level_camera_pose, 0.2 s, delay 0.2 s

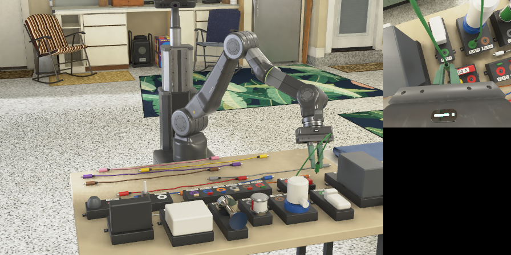R 391 608 1543, 3 88 -47, -100 0 -6, 13. Base. Camera 710, 0 30 96, 100 1 0
R598652636503588453400500494013 B500500500

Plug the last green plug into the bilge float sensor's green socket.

R600660624506572431400501492000
